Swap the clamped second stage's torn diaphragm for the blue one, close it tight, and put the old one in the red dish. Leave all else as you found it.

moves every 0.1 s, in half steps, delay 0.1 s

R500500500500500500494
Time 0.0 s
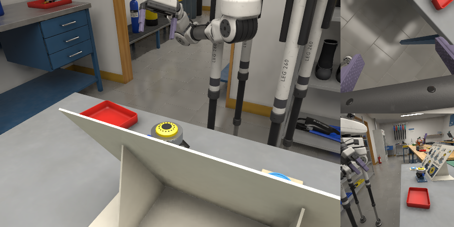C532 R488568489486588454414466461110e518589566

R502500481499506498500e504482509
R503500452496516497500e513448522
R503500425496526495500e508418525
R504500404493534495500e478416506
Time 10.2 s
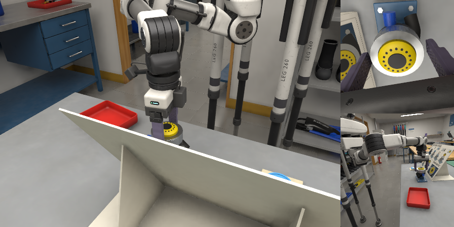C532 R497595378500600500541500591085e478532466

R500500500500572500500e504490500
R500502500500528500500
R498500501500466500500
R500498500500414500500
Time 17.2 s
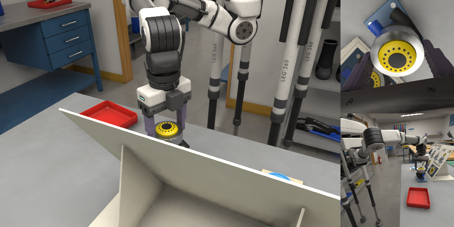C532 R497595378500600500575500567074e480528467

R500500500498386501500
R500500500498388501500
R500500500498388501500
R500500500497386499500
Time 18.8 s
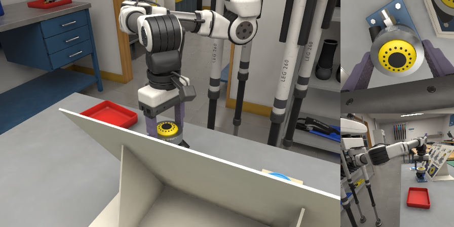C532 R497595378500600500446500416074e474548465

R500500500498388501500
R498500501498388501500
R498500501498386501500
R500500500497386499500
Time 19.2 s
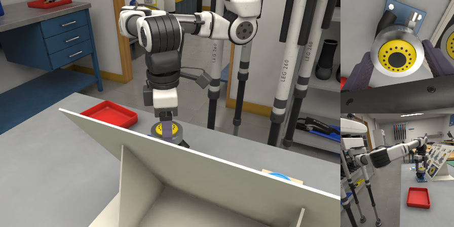C532 R497595378500600501516501401074e474550464

R500500500497388499500
R500500500496388500500e499490507
R500500500496386500500
R500500500497386499500
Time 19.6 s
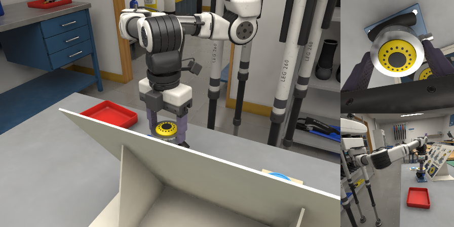C532 R497595378499600501584501445074e474550464

R500500500499394498500
R500500500499434498500
R500500500499476498500
hold
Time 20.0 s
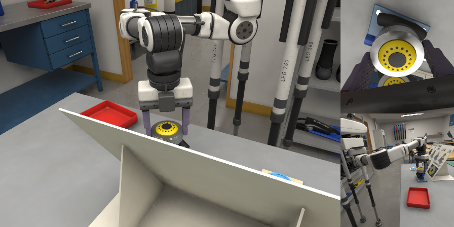C532 R497595378499600500599501512074e474551464

hold
R500500500501502497512
R500500500501510497500
R500500500501548497500
R500500500501588497500
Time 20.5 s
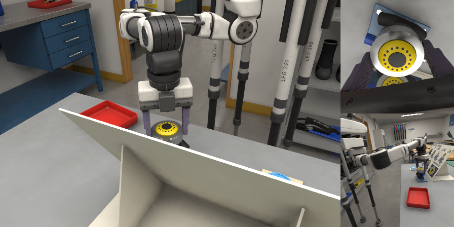C532 R497595378499600500599501511074e474551464

R500500500501608497500
R500498500502612499500
R500498500502612499500
R500500500502612499500
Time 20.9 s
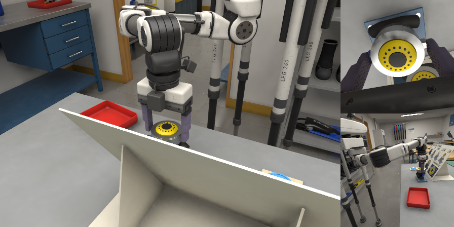C532 R497595378500600500582501443086e474549464

R500500500500612500500
R500500500500610500500
R501500502502610499500
R500500500502612499500
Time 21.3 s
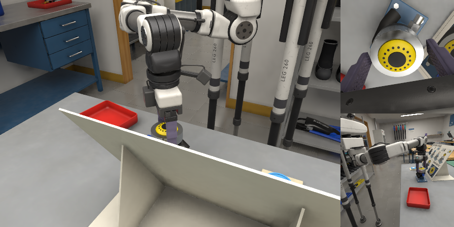C532 R497594378500600500504500400086e475544465

R500500500500612500500
R500500500500612500500
R500500500502612499500
R500500500502612499500
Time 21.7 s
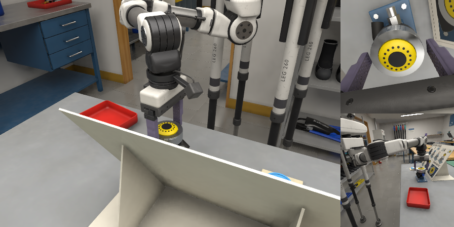C532 R497595378500600500429500430086e476539466

R500500500500610500500
R500500500500610500500
R502500499502612499500
R500500500502612499500
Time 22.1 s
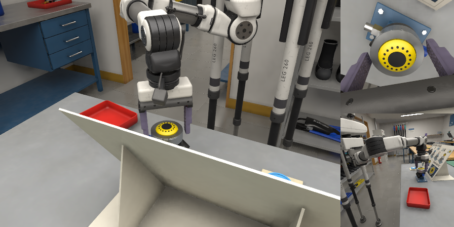C532 R497595378500600500400500504086e477534466

R500500500502612499500e507480501
R500500500502612499500e498504501
R502500499500610500500e497508499
R500500500502610499500e500498500
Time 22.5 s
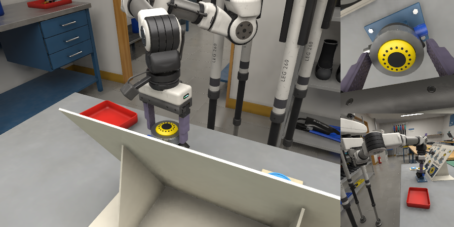C532 R497595378500600500428500569086e478532466

R498498501502612499500e497506499
R500500500502612499500
R500502500502610499500e504494498
R500500500503610501500e499504498
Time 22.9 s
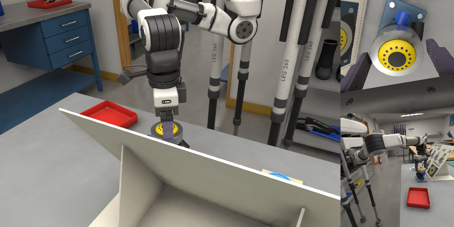C532 R497595378500600500502500600086e478533467

R500498500502612499500
R500500500502606499479e504486500
R500500500500572500500
R502500499500528500500
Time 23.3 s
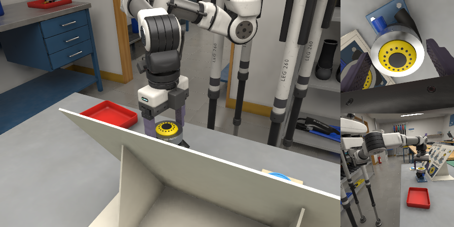C532 R497594378500600500573500568086e478531466

R498500501500470500500
R498500501500424500500
R500500500498402501500
R500500500498398501500
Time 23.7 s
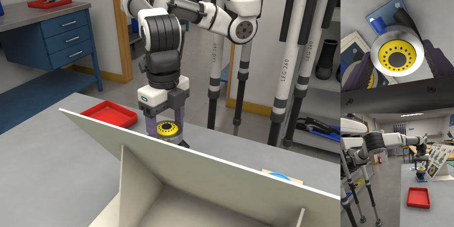C532 R497594378500600500563500578074e478532466

R500500500498398501500
R500500500498398501500
R500500500496398502500
R500500500496398500500
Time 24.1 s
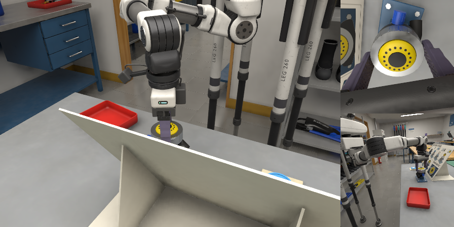C532 R497594378500600501493499600073e477537466

R500500500496398500500
R500500500496398500500
R500500500495398498500
R500500500496398497500
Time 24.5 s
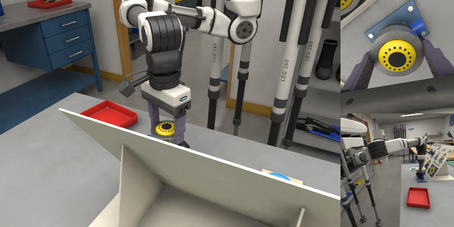C532 R497594378499600501427498568073e476541465

R500500500496398497500
R500500500496398497500
R500500500498398496500
R500500500498398496500
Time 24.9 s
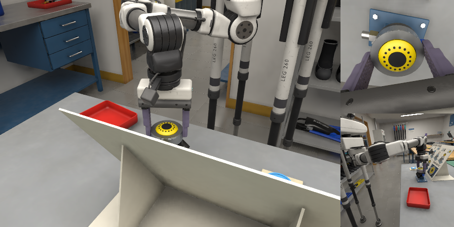C532 R497594378498600500401498490073e475545465

R500500500498400496500
R500500500498400496500e496526497
R500500500501398497500
R500500500500402500500
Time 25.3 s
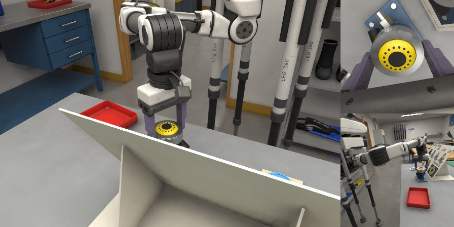C532 R497594378499600499427499432073e474548465

R500498500500428500500
R500494500500458500500
R500494500500482500500
R500498500500494500500
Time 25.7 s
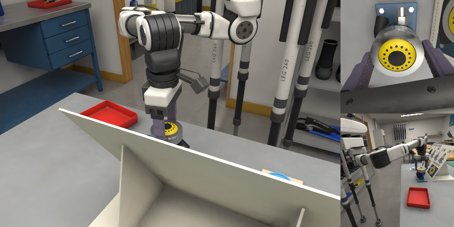C532 R497594378500600500472500404073e474550464

hold
hold
R501482502
R501464502
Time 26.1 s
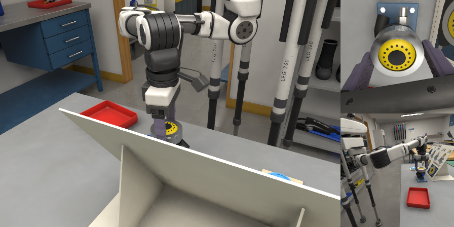C532 R497594378500600500475500403073e474550464

R502450499500504500500e508452503
R506448495500510500500e513442498
R523458484500522500500e516454483
R541476471500532500500
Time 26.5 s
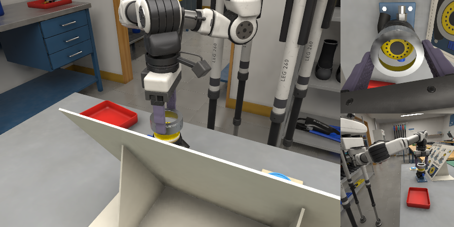C532 R498584378500600500471500404073e476542464

R558494459500538500500
R568508451500538500500
R572516451500538500500
R568520453500538500500
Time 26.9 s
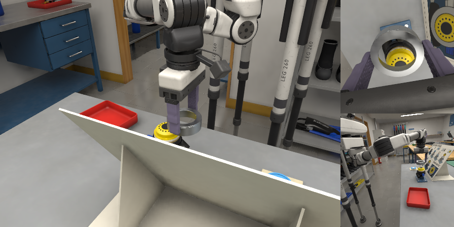C532 R509582370500600500448500415073e481538454

R559528460500538500500
R549538467500538500500
R538550473500540500500
R528558480500540500500
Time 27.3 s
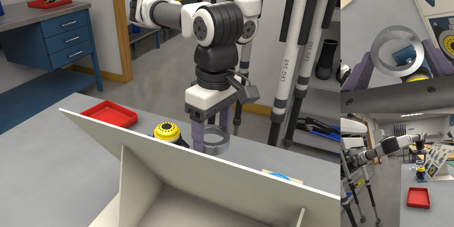C532 R522588361500600500426500433073e486538444

R518570487500538500500
R510578493500536500500
R504574498500528500500
R502564499500518500500
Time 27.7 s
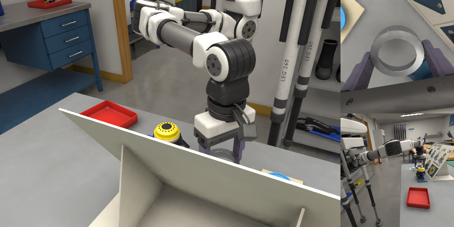C532 R526603358500600500410500457073e488543439

R500544500
R500526500
R500510500
R500502500
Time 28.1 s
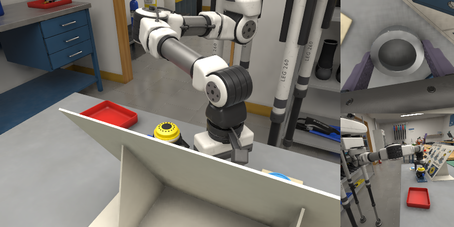C532 R526613358500600500407500464073e487548439

R500502500499502498500
hold
hold
R500502500502500499517
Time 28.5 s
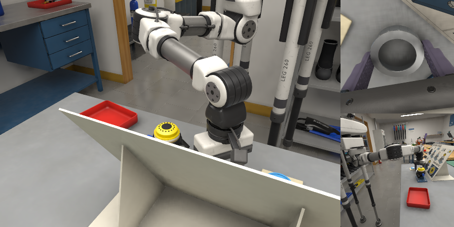C532 R526613358500600499406500465073e487548439

hold
hold
R500502500500498500500
hold
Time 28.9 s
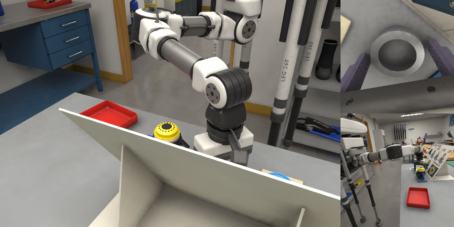C532 R526614358500600500406500465090e487548439

hold
R500474500500502500500
R500446500497504499500
R497432499489514501500
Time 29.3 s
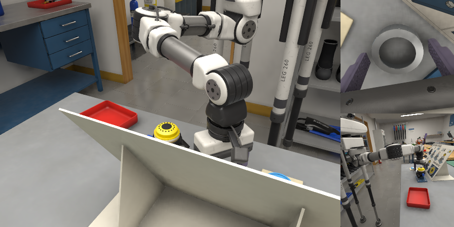C532 R526608358500600499406499466090e487545439

R496432500483524502482
R490436503480530501500
R485442505480530501500e484472541
R478450511479530502500e483476546
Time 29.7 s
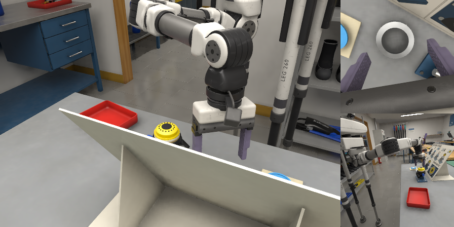C532 R525596358498599487402496482080e485539445

R472454516479530502500e480476554
R464462522479530502500
R458468527480530501500
R451476533480530501500
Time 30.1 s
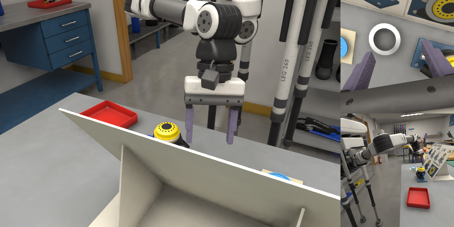C532 R518587362492596472400493506072e481534456

R447480537479530503500
R441484540479530503500
R440486541480530501500
R441490540480532501500
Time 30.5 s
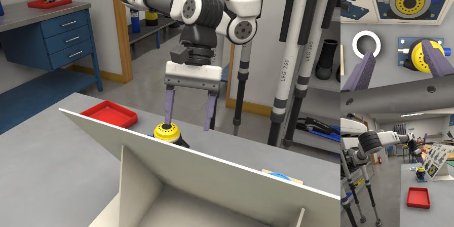C532 R505582371482590459405495531072e476531476

R447494537480530501500
R461506526483522502500
R478520515489516501500
R494518505
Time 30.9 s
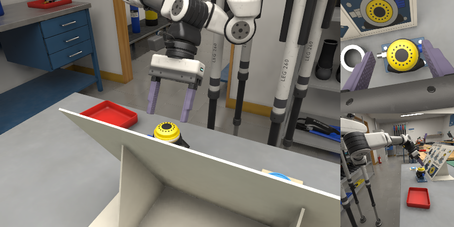C532 R497582376474584453411499547072e475531486

hold
R500500500500500500500
hold
R500504500500500500492
R500516500
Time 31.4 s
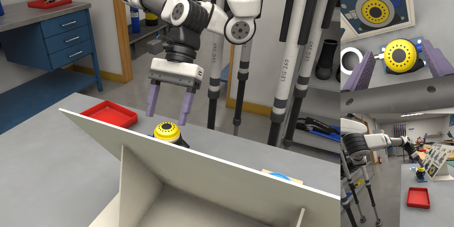C532 R496584377473584452413500549072e475532487

R500530500
R500530500
R500522500
R502510499
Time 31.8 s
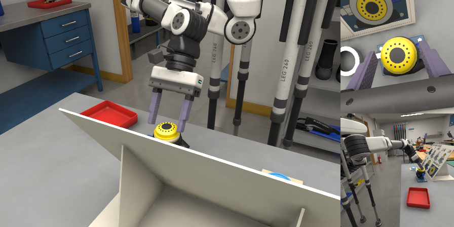C532 R496589377473584452413500549064e474534487

hold
R500502500
R498500501500500500481
hold
R500500500
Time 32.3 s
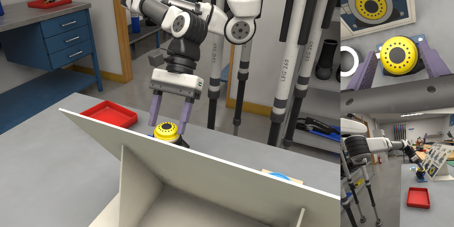C532 R496590377473584452413500549064e474535486

hold
hold
hold
R500500500500500500493
R500500500500500500504
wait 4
R504482500
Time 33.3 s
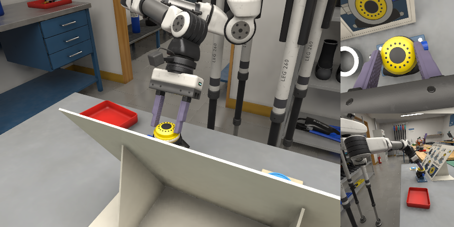C532 R496590377473584452413500549050e474535486

R512464503500496500500
R541470507500492500500
R572490511500488500500
R594508514500486500500
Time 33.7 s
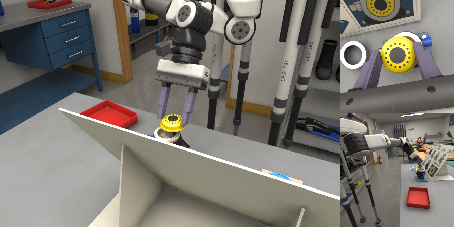C532 R502585378475584451411500545050e475532487

R601522515500486500500
R594538514500486500500
R582556513502484499500
R560576509502484499500
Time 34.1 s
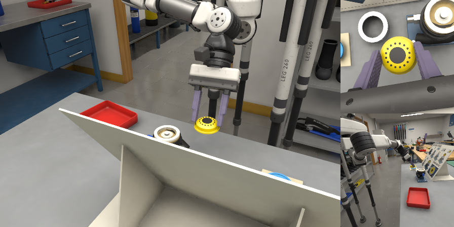C532 R522591381480584449407500536050e476531480

R538586506500486500500
R521578503500490500500
R510562502500494500500
R500542500
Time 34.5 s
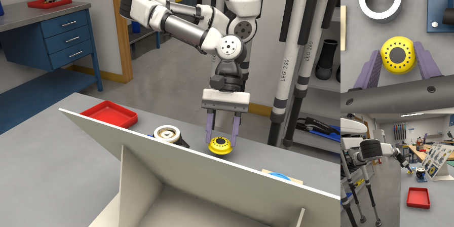C532 R530608382485584448404499527050e474539473

R498524501
R500510500
hold
hold
